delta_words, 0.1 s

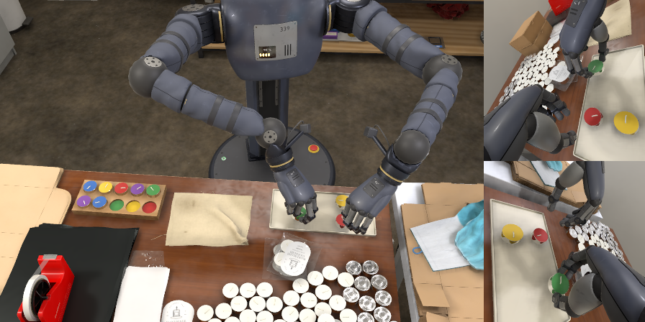R 88 984 681, -7 99 -8, 64 -1 -77, 30, tips 15 24 124, 24 70 125, 6 69 125, -10 40 61, -21 39 55. L 227 961 642, 0 100 0, 84 0 54, 26, tips 15 -26 125, 21 -67 125, 4 -67 125, -13 -67 122, -27 -70 109. Base. Camera 1032, -4 76 65, 100 5 0

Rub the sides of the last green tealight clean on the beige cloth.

R left 30 up 12 tipnear 7 ccw 2 tipleft 6 close 15t501511498i499494499m500496499r500501497l500500499 L left 50 near 1 ccw 1 close 1t500500500i500500500m500500500r500500500l500500500 B500500500
